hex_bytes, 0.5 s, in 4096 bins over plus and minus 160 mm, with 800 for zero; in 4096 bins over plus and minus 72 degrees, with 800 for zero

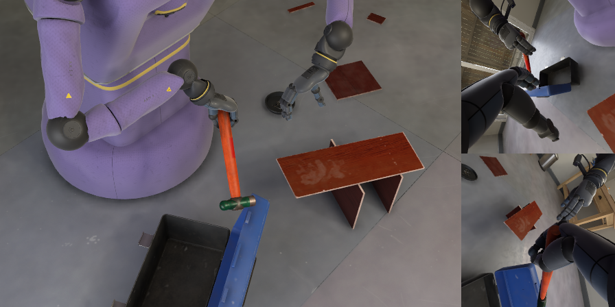R 1 1148 1054, 4 96 -27, 95 4 30, 0, tips 17 35 104, 26 42 106, 7 42 106. L 209 1129 1106, 13 93 -33, 90 2 42, 83, tips 17 11 104, 26 -92 107, 7 -92 107. Camera 1622, 1 76 64, 100 -2 0

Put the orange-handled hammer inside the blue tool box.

65B376BC1871859935FFF81188B7B38007B27BF8007D37DF801801800800800800000800800800800800800800800800
